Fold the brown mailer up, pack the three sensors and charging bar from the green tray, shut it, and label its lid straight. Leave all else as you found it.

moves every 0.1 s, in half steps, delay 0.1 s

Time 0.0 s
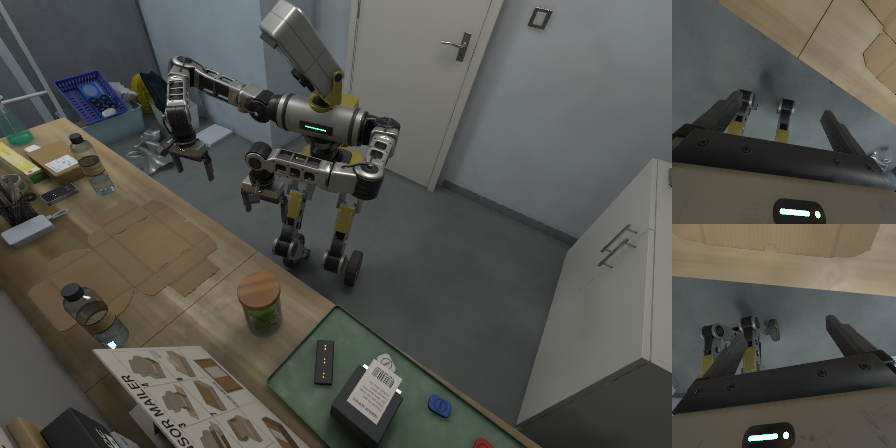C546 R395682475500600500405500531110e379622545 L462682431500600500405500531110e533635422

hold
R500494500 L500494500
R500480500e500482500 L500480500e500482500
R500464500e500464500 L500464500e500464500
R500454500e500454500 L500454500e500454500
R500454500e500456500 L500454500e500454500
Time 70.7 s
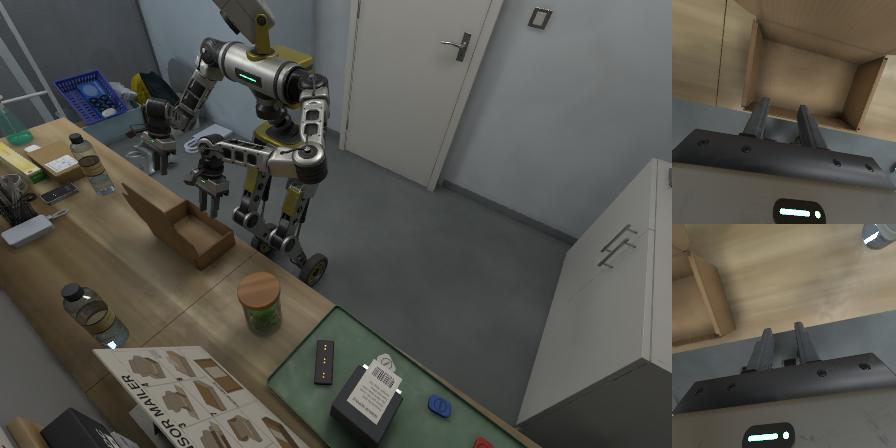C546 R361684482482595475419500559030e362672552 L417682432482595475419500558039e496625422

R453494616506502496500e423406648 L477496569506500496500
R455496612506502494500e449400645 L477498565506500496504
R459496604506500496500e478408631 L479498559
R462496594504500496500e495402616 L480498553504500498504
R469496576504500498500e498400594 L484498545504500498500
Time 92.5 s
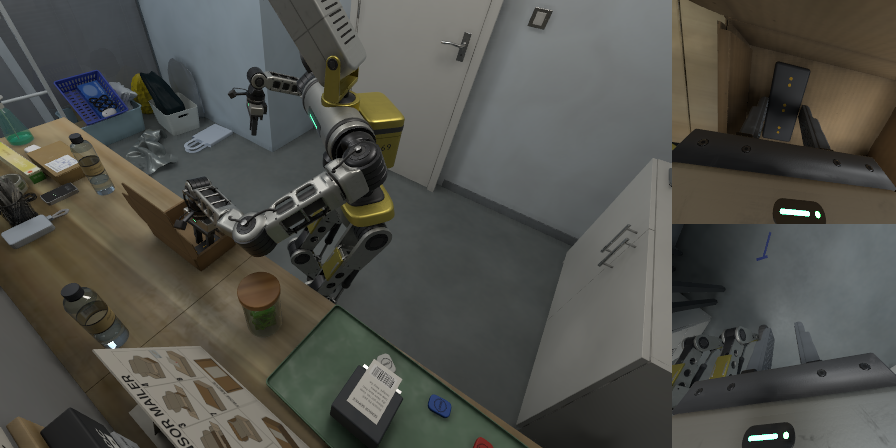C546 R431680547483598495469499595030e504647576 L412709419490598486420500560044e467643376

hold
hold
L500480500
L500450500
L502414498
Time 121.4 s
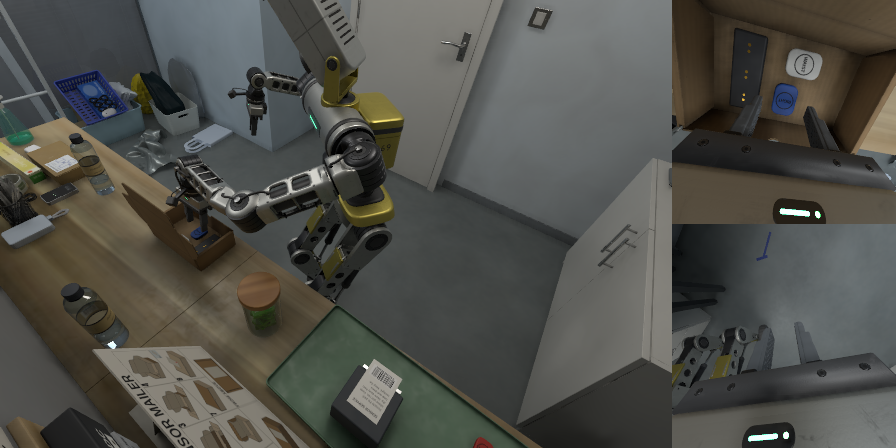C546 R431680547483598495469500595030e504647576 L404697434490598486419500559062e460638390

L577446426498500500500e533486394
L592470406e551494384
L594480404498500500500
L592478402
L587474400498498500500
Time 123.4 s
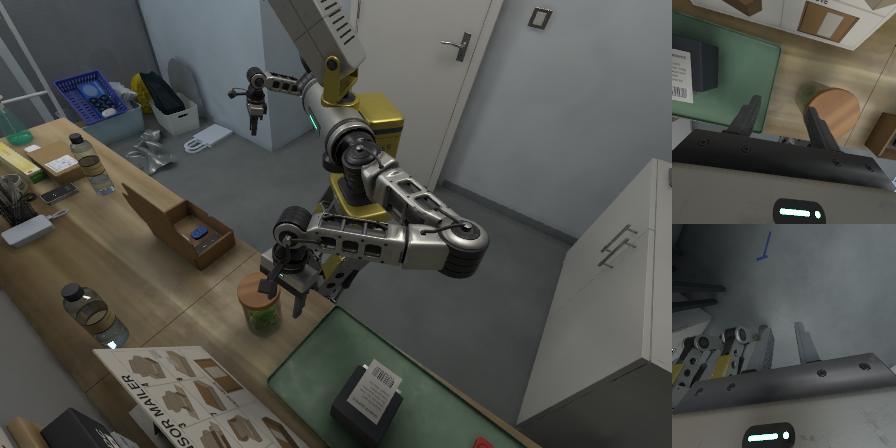C546 R431680547483598495469500595030e504647576 L490661338489598484419500559062e568604343

L615528439494500504500
L615530441494498504500
L615528441492498504500
L617528442492500502500e546498576
L618528444494500502500e537512564
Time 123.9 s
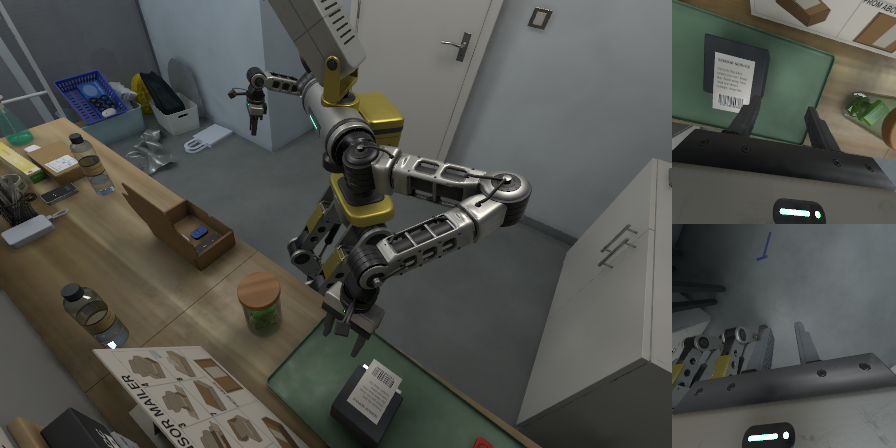C546 R431680547483598495469500595030e504647576 L521668322484596479419500558062e591597367

L620526448496500502500e529518555
L620526450496500502500e520512543
L622526454e505484522
L624526454e498474508
L626524456e500500500
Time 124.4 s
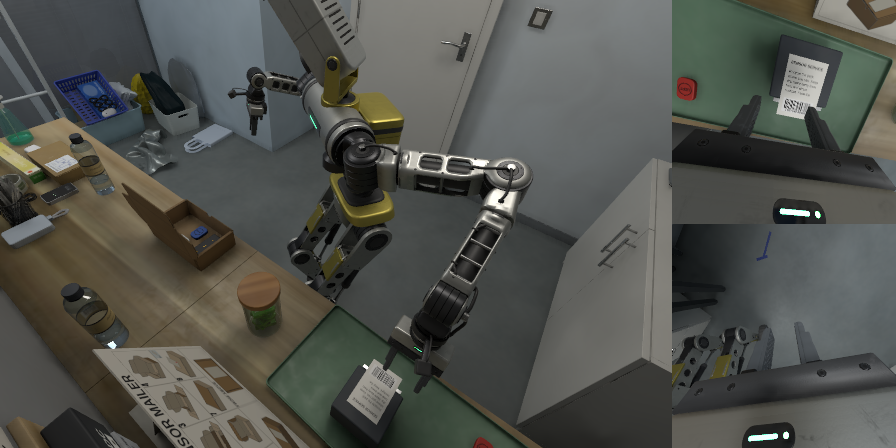C546 R431680547483598495469500595030e504647576 L553676308482595475419500558062e597598380

L624524458
L624524458
L622526458
L616524461
L610522463
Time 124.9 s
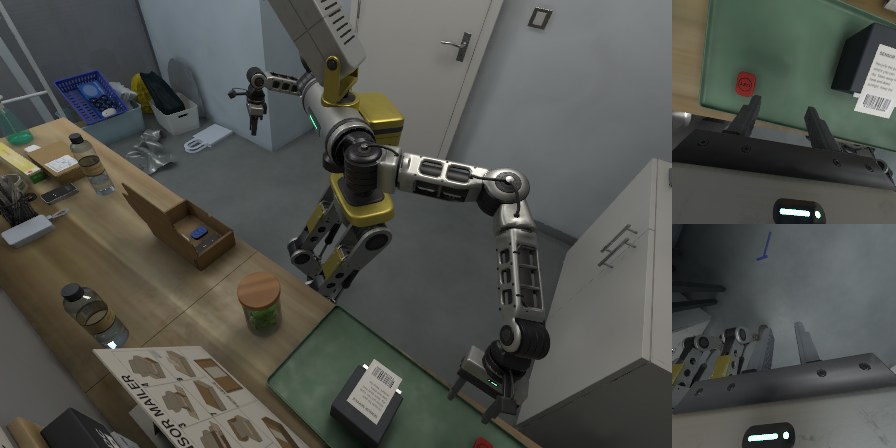C546 R431680547483598495469500595030e504647576 L587682297482595475419500558062e598607379

L577516474
L532506489
hold
hold
hold
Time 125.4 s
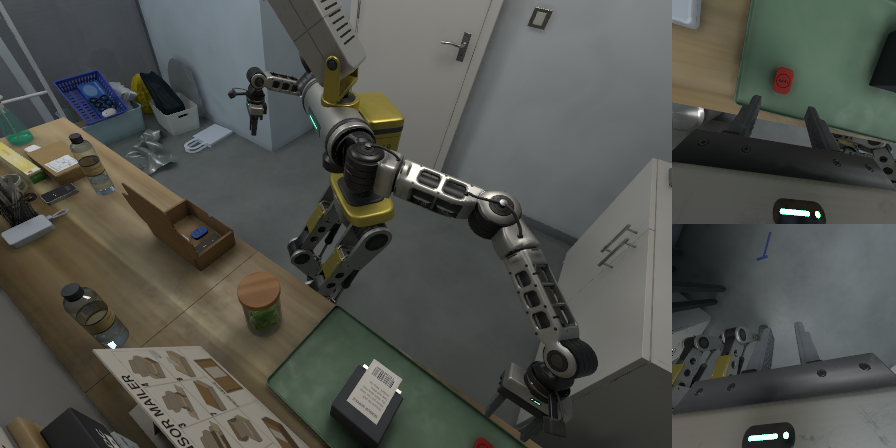C546 R431680547483598495469500595030e504647576 L604686291482595475419500559062e595615372

hold
L493544480500512500503
L486586463500522500500
L480598461500516500495
L483582475500506500500
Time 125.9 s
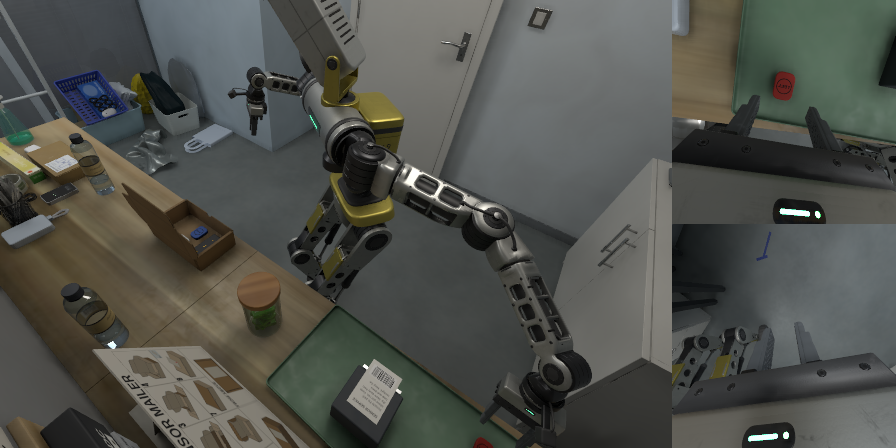C546 R431680547483598495469500595030e504647576 L602695287480595477424500565065e591622366

L485560487
L489544488
L496526494
L498508498500500498460
L502500500500500498460
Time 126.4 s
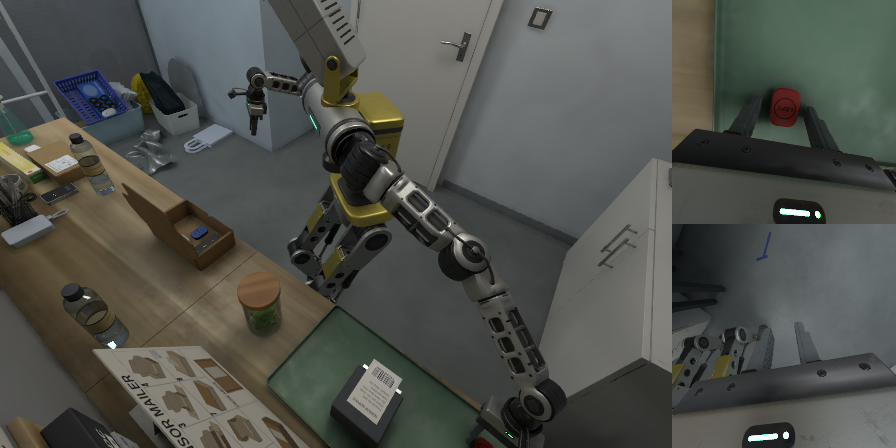C546 R431680547483598495469499595030e504647576 L599710283479595477426500567060e581633357

L502500500500500500463
hold
hold
hold
L506446508
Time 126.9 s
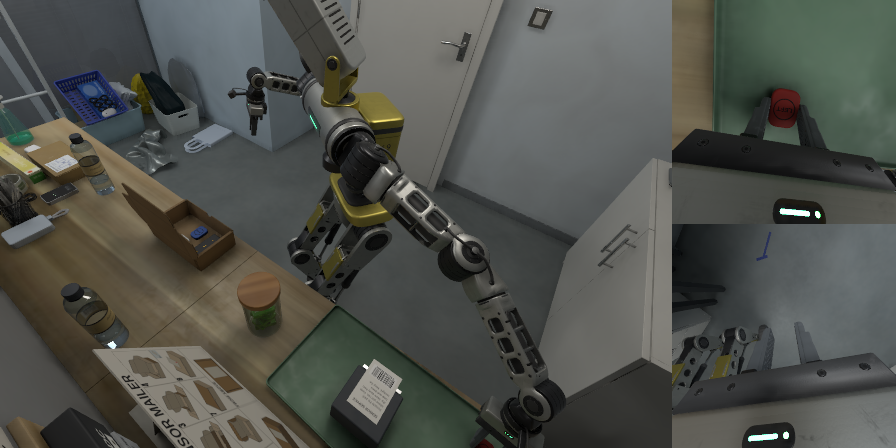C546 R431680547483598495469499595030e504647576 L599710283480595477426500567037e581634357

L509392516
L489374529
L458392534
L422420538
L394444543502500500500e522426545
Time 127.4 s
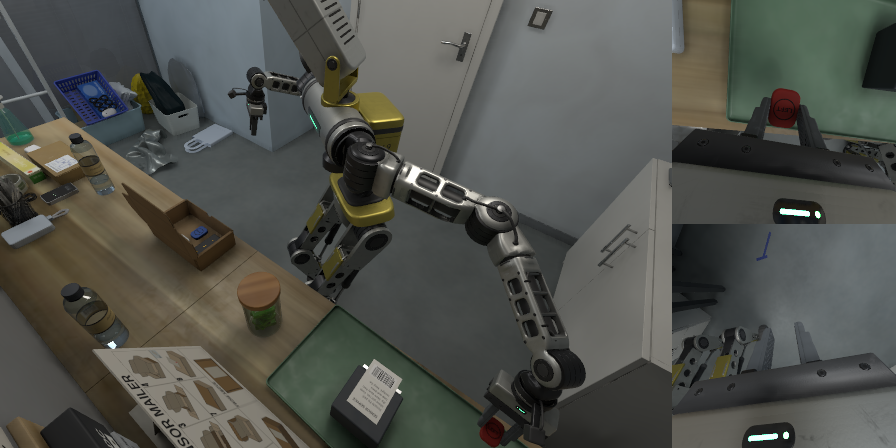C546 R431680547483598495469499595030e504647576 L594685289480595477426501567037e594617370

L380460546e511434530
L378466548502500500500
L378470546502500500500
L376472548
L376472548504502500500
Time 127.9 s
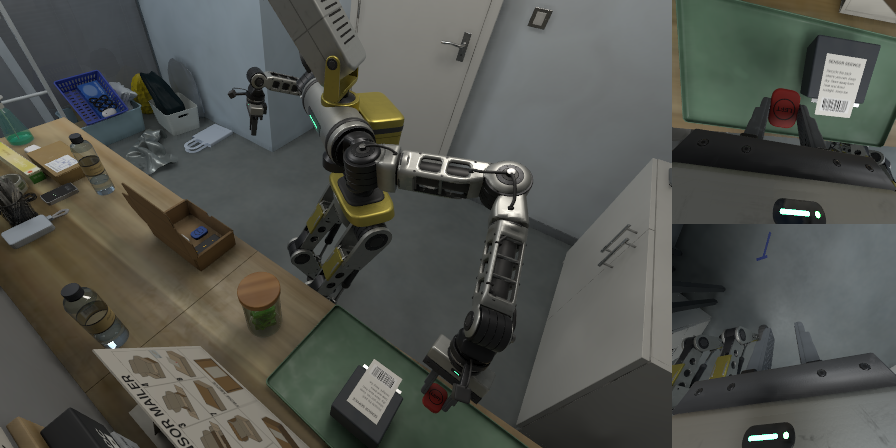C546 R431680547483598495469499595030e504647576 L563675301482596478425501567037e597600377

L380472550
L380474554502502500500
L382476556502502498500e477476469
L383476558504502498500e472486457
L385476557e466492450
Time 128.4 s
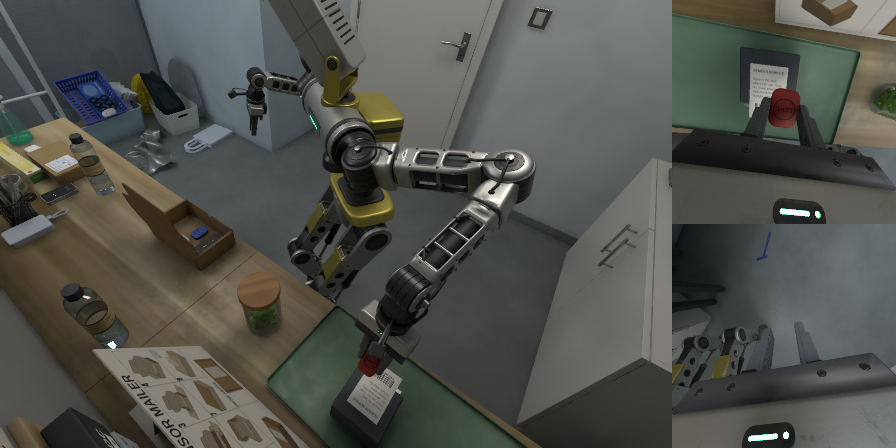C546 R431680547483598495469499595030e504647576 L530668315483597480426501568037e591590372

L385476559504502498500e459498440
L385478561
L385478561504502498500
L387480563
L389482567504504500500
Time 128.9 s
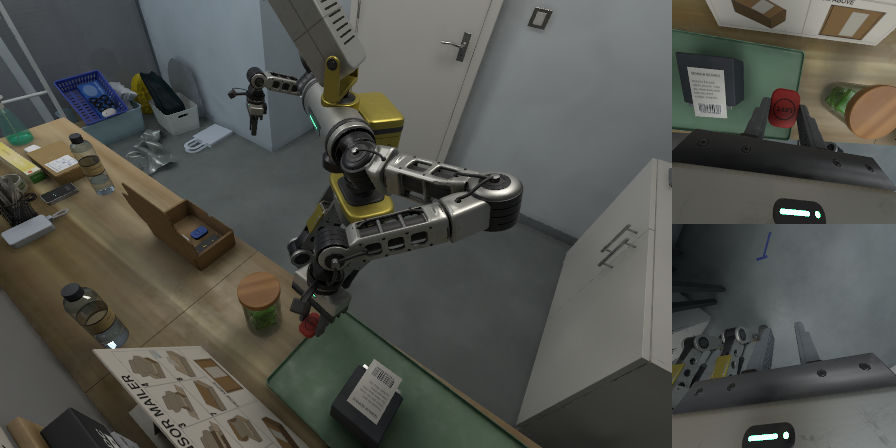C546 R431680547483598495469499595030e504647576 L499661332485597483428501569037e579590354

L391484571502504500500
L394488579502506500500
L398494587502508500500
L404498591500510500500e346604457
L408500596500510500500e339592481
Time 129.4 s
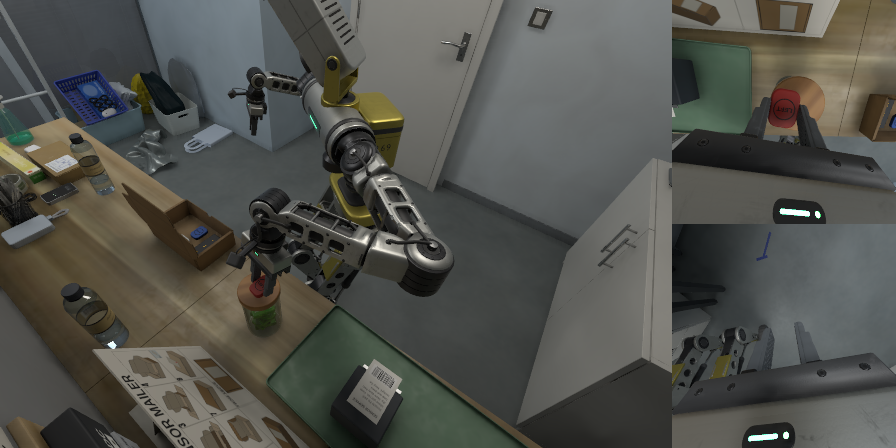C546 R431680547483598495469499595030e504647576 L471658353485598486432500573037e549610334

L419500606500512502500e340570505
L433504613500514502500e357548519
L450504622498516504500e371508524
L464504630498518504500e377478532
L478504631498520504500e382458542
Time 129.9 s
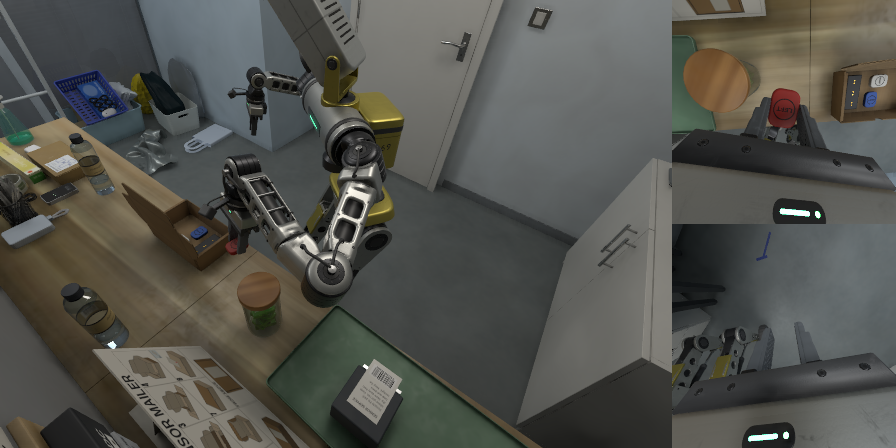C546 R431680547483598495469499595030e504647576 L452659383482597486441500581037e508625335

L488506633500520504500e386454553
L494508632500518504500e387456571
L496508632500518504500e390456587
L496506632498520504500e397466601
L496506632498520504500e409478610
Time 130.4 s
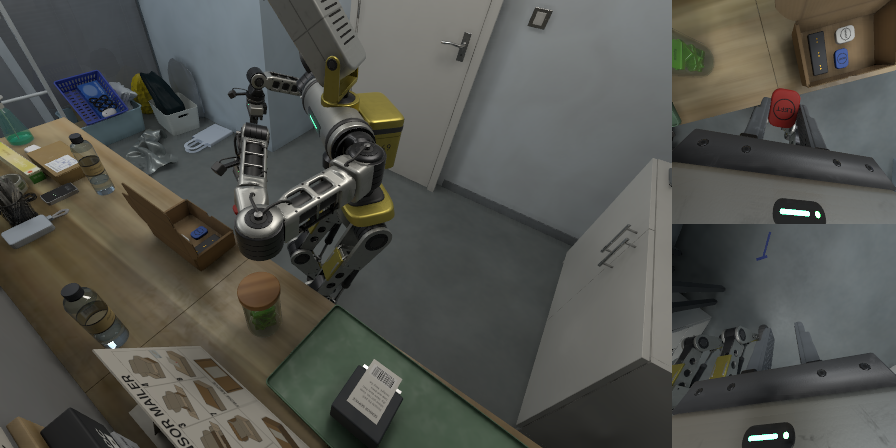C546 R431680547483598495469499595030e504647576 L449661419475596487456501590037e477613352

L494506634500520504500
L496508624500518504500
L498504578
L501500528502504502500
L500500502
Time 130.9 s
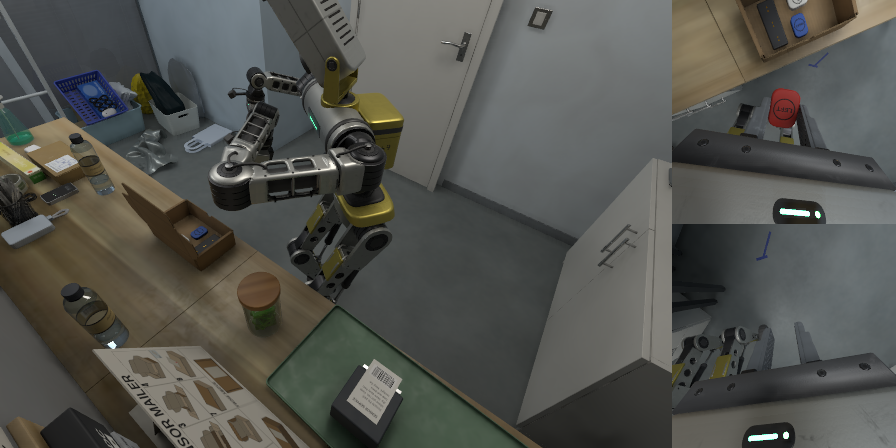C546 R431680547483598495469500595030e504647576 L449662447471595489468501595037e458611380

hold
hold
hold
B500500498
B500500491
